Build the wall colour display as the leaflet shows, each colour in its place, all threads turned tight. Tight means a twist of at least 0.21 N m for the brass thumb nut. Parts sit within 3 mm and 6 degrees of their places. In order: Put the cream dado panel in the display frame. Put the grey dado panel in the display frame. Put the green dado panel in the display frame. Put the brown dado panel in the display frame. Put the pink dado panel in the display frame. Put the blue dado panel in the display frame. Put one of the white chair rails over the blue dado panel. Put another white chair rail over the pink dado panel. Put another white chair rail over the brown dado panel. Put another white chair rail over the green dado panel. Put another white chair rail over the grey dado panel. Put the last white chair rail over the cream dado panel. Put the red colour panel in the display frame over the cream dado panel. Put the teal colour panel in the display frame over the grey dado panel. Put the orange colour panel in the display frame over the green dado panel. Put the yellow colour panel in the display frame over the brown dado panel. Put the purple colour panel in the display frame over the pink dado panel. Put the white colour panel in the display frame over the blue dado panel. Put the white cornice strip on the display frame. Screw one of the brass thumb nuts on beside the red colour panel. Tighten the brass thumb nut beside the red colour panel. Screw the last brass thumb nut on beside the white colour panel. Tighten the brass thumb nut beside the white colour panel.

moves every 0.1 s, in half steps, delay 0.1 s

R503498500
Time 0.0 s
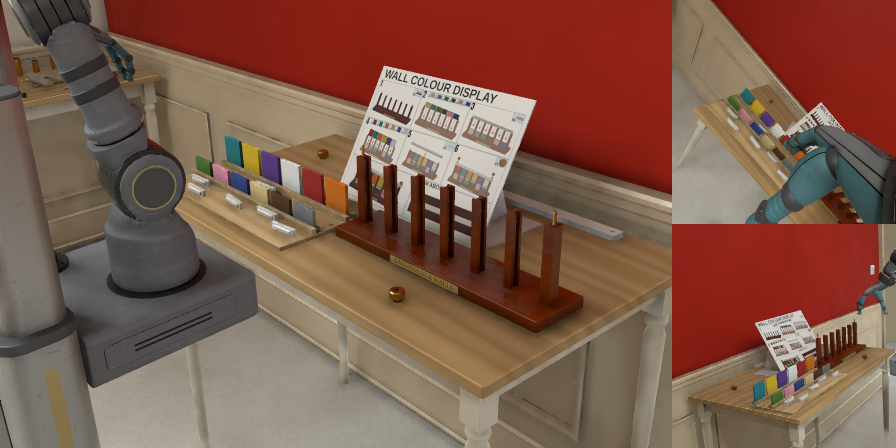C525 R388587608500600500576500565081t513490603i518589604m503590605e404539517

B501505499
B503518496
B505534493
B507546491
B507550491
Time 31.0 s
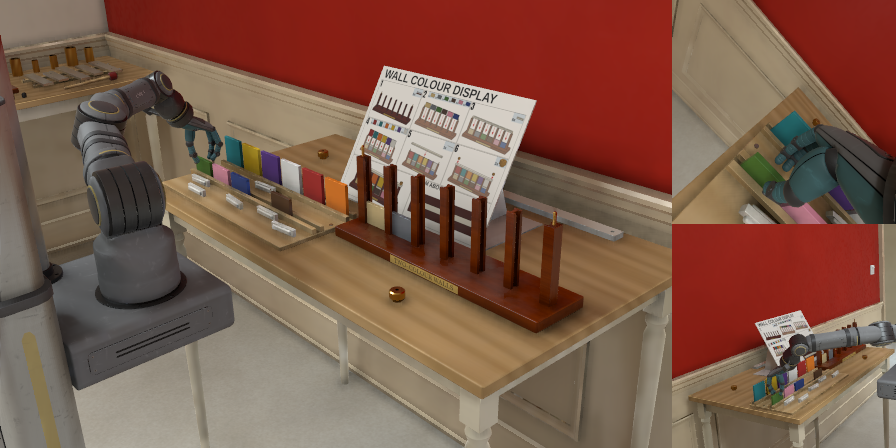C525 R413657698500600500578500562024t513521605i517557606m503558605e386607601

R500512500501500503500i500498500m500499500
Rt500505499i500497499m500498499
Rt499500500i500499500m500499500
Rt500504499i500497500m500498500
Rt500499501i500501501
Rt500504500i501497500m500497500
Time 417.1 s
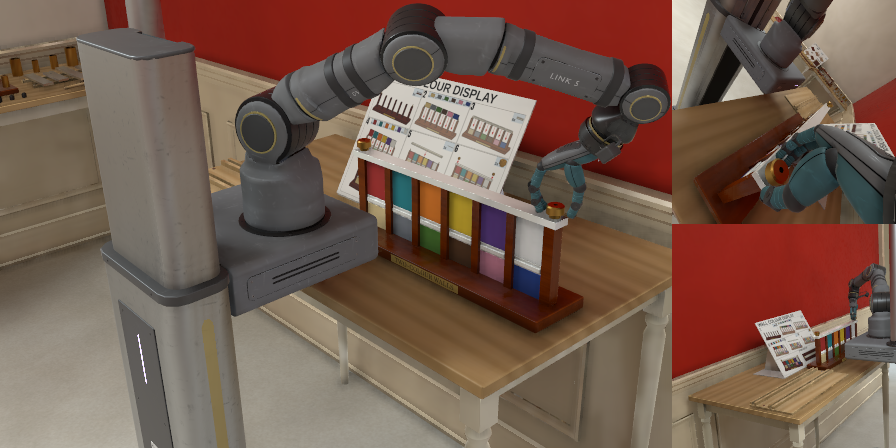C525 R577624527500600499424500564034t513516604i520563605m505563605e523559521

R500498500500512500500t500504500i500495500m500495500
R500498500500520500500t500504500i500495500m500495500
R500498500500534500500t500504500i500499500m500495500
R500500500498566499500t500504500i500501500m501500500
R502500501498598499500t500504500m500501500
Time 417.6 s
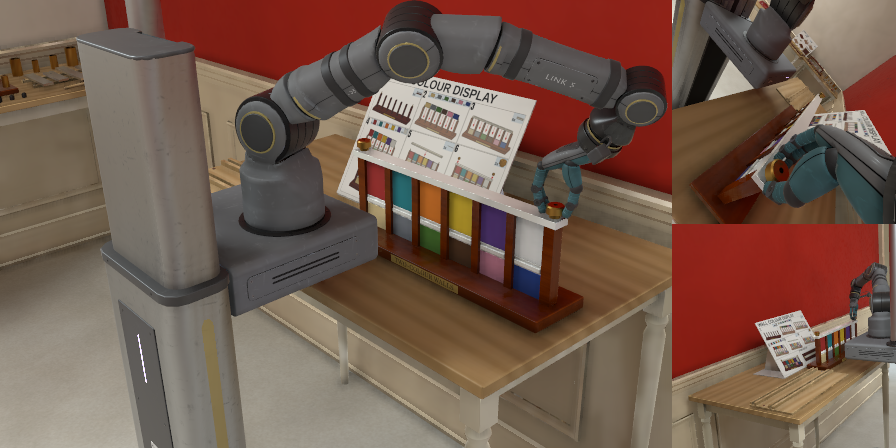C525 R577624527500600499439500579023t513522605i520559606m505557606e521556519

R500500500500620500500t500503499i500496499m500497499
R500498500501628498500t501507498i499494499m499495498
R498498499501630498500t502511497i499492499m500493498
R500498500501630498500t503512497i499494499
R499498502500632500500t503512497i499494499
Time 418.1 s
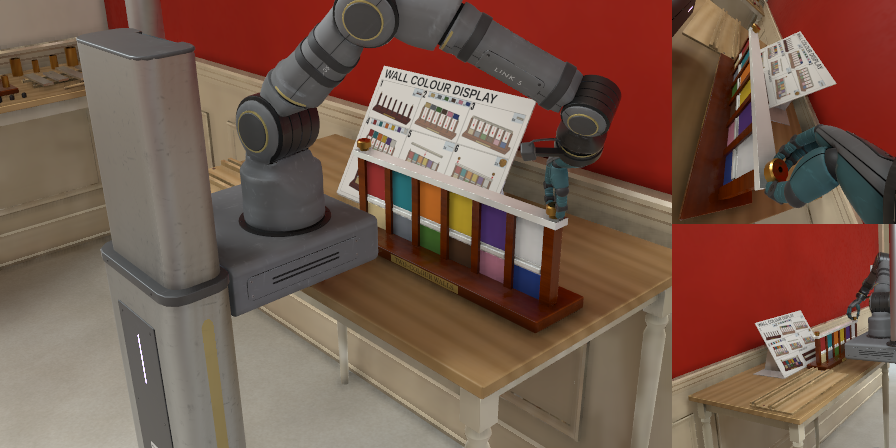C525 R577624527500600499527501596020t511523604i520556605m505554605e506542519

R499498502500632500500t503513497
R499498502500632500500
R499498502501628498500
R499498504501612498500
R499500504498594499500
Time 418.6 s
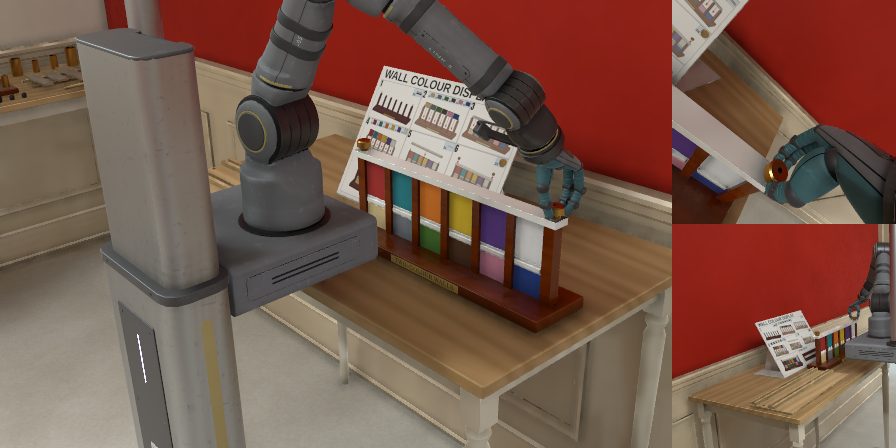C525 R576624527499600500594501534020t511523604i520556605m506554605e493531532

R500500504498582499500
R500500504498572499500
R502500505501564498500
R502500505501556498500
R503500503500554500500e506500552
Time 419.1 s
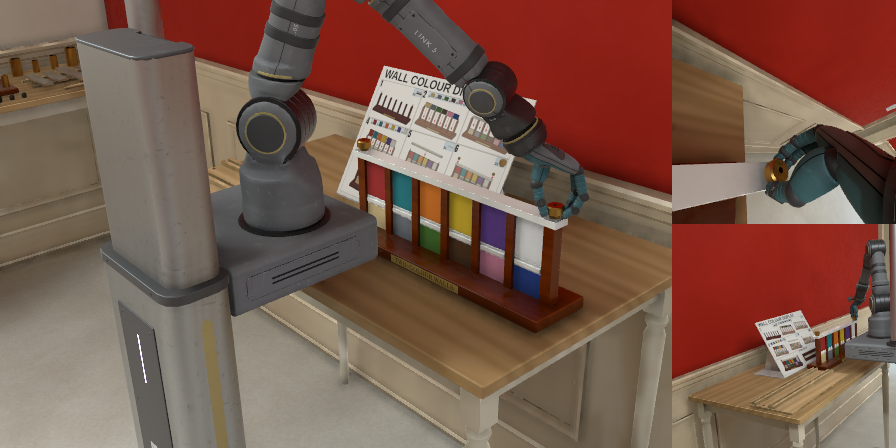C525 R576624527499600500599501485020t510523604i520556606m506554605e491529541

R505500504498552499500
R505498504498548499500
R505498504498542499500t505512497
R506498502498536499500e508506533
R506498502498534499500
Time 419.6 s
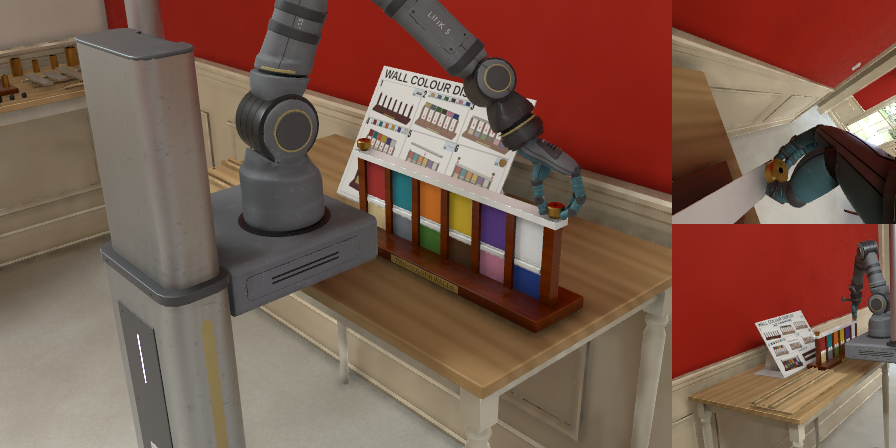C525 R576624527499600500586501449020t510523604i520556606m506555605e492529553

R506498502498532499500
R505498504498532499500
R505498504498534499500
R506498502498534499500e513508522
R506498502498556499500
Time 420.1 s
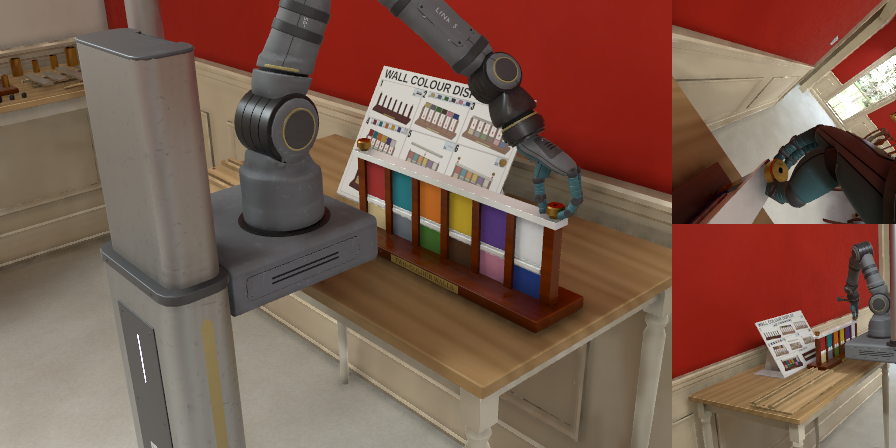C525 R576624527499600499570500429020t510523604i520556606m506554605e494531559

R506498502500586500500t506512497m499496499
R507498503499614497500
R507500503499626497500
R507500503498630499500
R506500500500630500500
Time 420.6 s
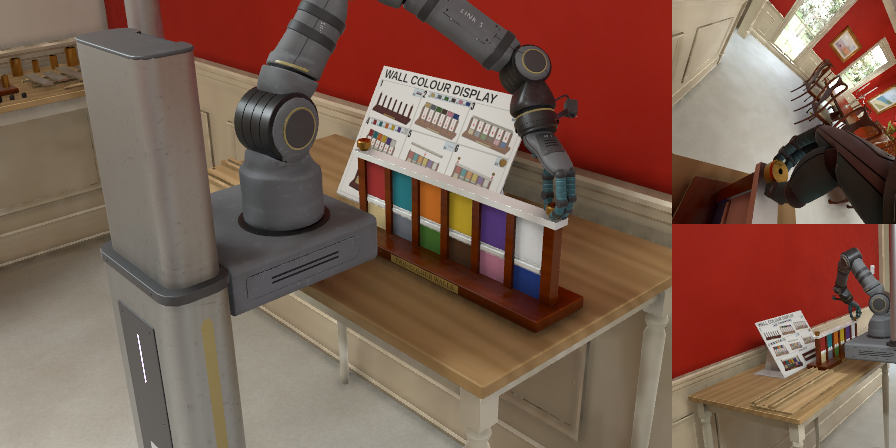C525 R576624527500600499509499400020t511522605i520555605m505554605e503537568

R506500500500630500500
R506500500500630500500
R506500500500630500500
R505500498500630500500t506514496i500495498
R505500498500630500500
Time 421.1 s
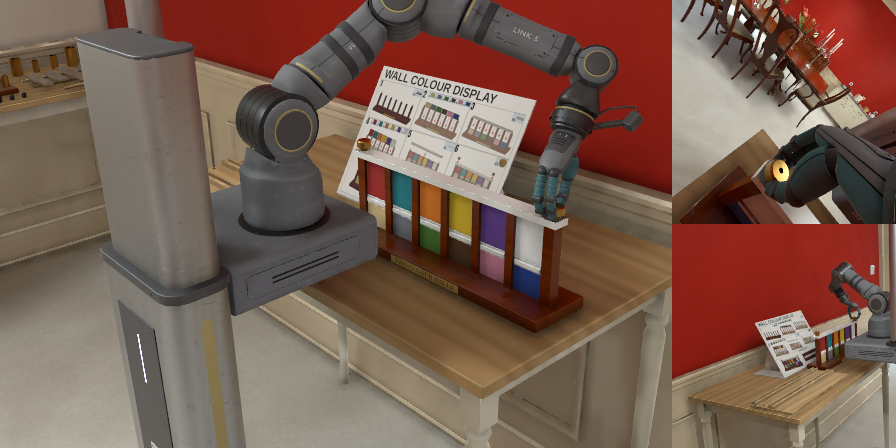C525 R576624528500600499417500444020t511524604i520556606m504555605e524557567

R503500497500630500500
R502500494500618500500t505511497i499493498
R502500494500600500500
R500500496500586500500e513516462
R498500495501570498500e510520491
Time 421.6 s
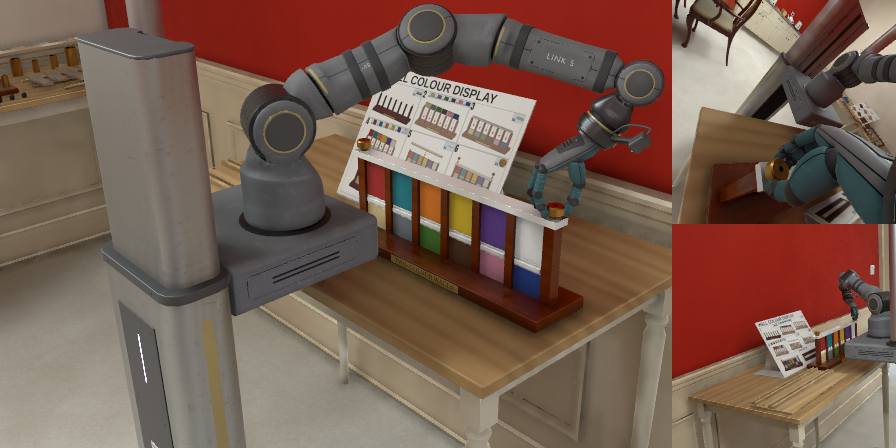C525 R577624528500600499402500518019t512524604i520557605m505555605e531565556

hold
R497500497500520500500
hold
Rt503511497
R497500497500500500500
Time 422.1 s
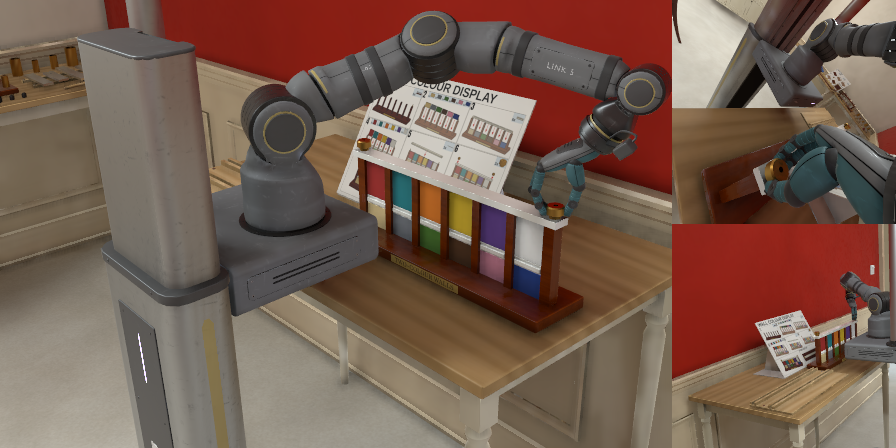C525 R577624528500600499410500543019t512523604i520556605m505555605e533567555

hold
hold
R500500500
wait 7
R501498498500498500500t502509498i499495499m501497499
R501498496500494500500t501503500i500498500m500499500
R501498496499490502500t500499500i500501500m500501500
R500500496499482502500t500498500i500501500
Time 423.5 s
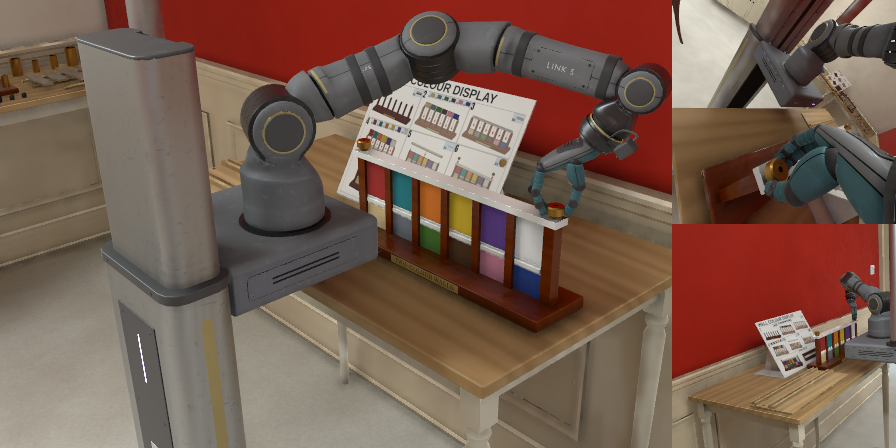C525 R577624528500600499409501541021t512523604i520557605m505555606e533567554

R499500497499446502500t500498500i500501500m500502500
R501500498500404500500t500497500i500502500m500502500
R502500501500372500500t500494500i500506500m500506500
R500498500500360500500t501494500i500507500m500507499
R500498500499358502500i500504500m501506499
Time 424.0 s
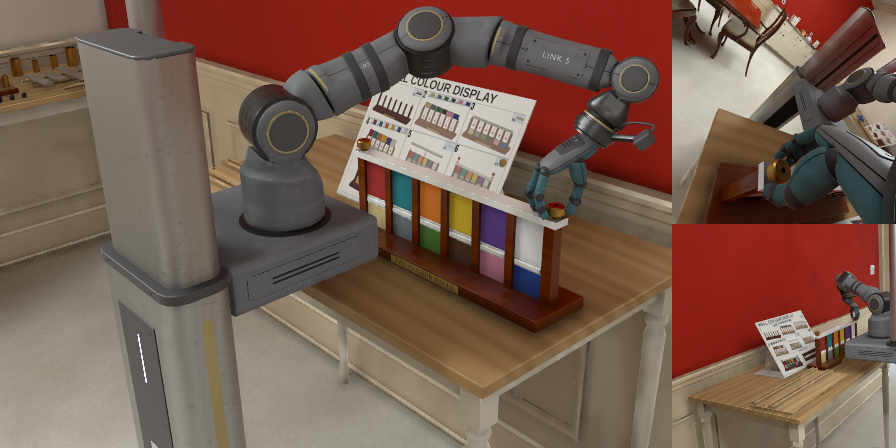C525 R577624527501600500401501484030t512518604i520562605m505560606e531566561

R499496502499358502500i500501500m501503500
R499498502497358501500i500499500m501500500
R499498502497358501500
R499500502497358501500m500499500
R499500502499358502500
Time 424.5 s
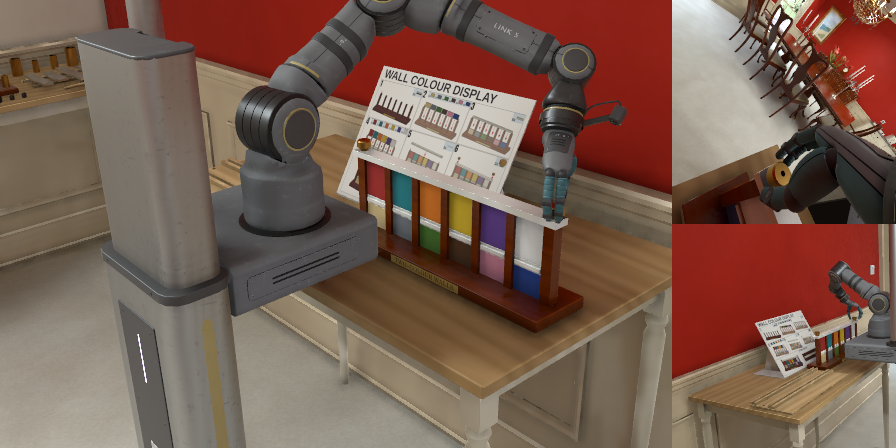C525 R577624527500600500466500406036t513515604i520564605m506564605e515553576

R500500500500358500500
R499500502500360500500
R499502502500364500500
R499504504502368501500
R499502502503392499500
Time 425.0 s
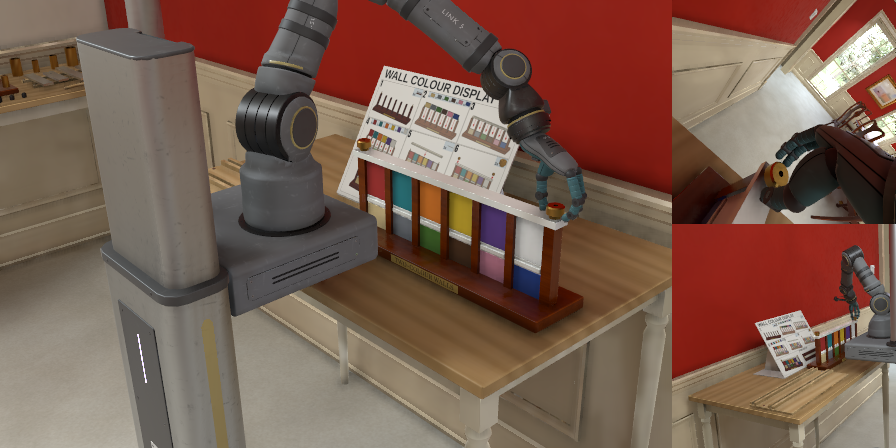C525 R576625527498600499572500431036t513515604i520564605m505564605e495533563

R500496500503422499500
R502494501501444498500
R502496501501454498500
R502498501501456498500
R501498498502458501500
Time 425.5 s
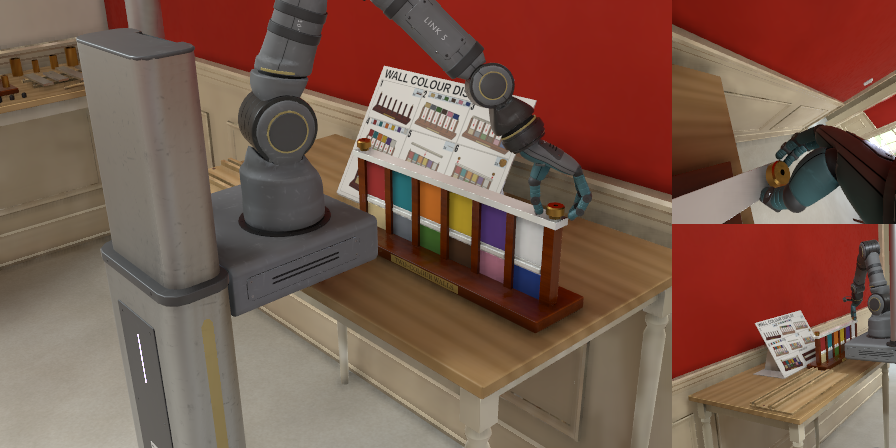C525 R577624527500600499595500469036t513515604i520564605m505564605e492529549

R500498500502454501500
R502498501502446501500e498502454
R502498501500440500500
R504498501501436498500
R504498501501434498500
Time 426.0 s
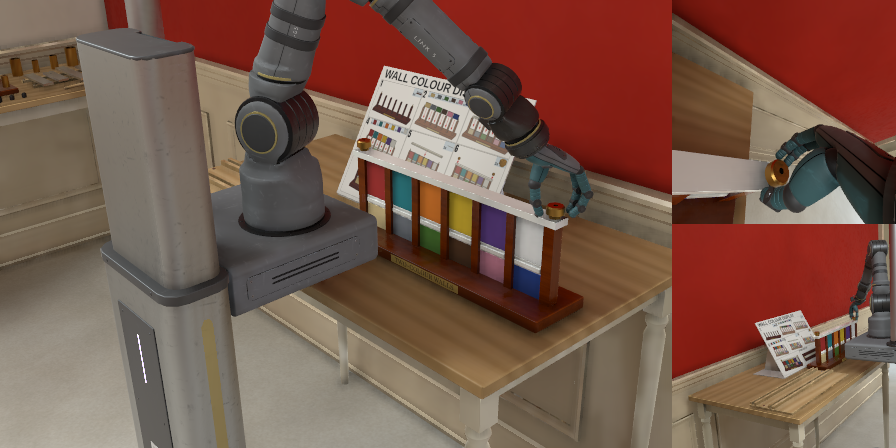C525 R576624527499600499599501512036t513515604i520564605m505564605e491529537

R504498501503412499500
R504498501502388501500
R502500501500368500500
R501500498500360500500
R498502499500358500500
